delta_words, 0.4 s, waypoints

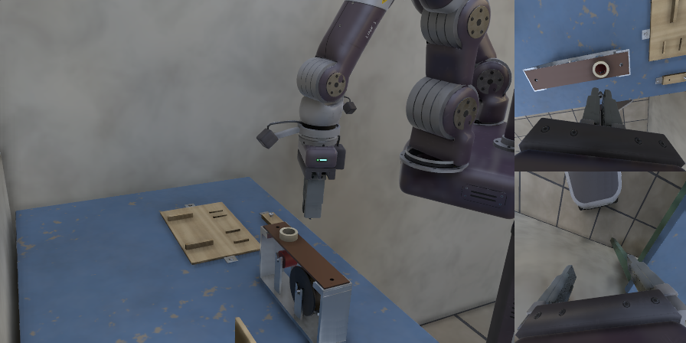R 179 444 1309, 0 100 0, -56 0 -83, 94. L 105 380 799, -1 100 0, -6 0 100, 10. Base. Camera 550, 1 37 93, 100 -3 0

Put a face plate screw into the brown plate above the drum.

R tipaway 0 L right 15 down 2 near 100 ccw 23 close 4 B500500500
